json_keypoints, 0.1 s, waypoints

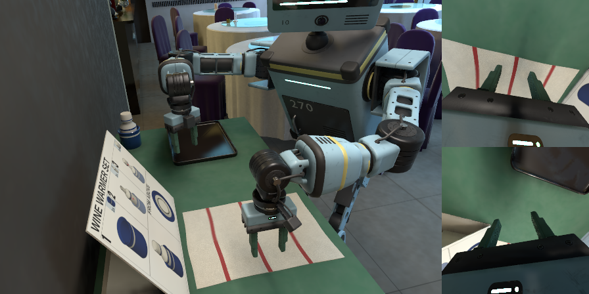R 525 -229 129, -1 0 -100, -100 3 1, 64. L 658 219 58, 1 0 -100, 84 -54 0, 56. Base. Camera 1119 570 621, -61 -65 -46, -71 71 -6
{"right": {"points": [525.9, -228.1, 248.6, 567.1, -230.0, 128.3, 483.0, -227.3, 128.9]}, "left": {"points": [657.1, 218.6, 177.8, 689.8, 198.5, 57.9, 626.2, 239.6, 57.6]}, "base": [0.0, 0.0, 0.000]}

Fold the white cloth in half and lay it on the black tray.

{"right": {"points": [527.5, -128.9, 231.5, 566.7, -137.7, 111.4, 487.4, -120.6, 111.7]}, "left": {"points": [657.0, 220.0, 179.1, 690.0, 199.0, 59.5, 626.5, 240.1, 58.7]}, "base": [0.5, 0.3, 0.000]}
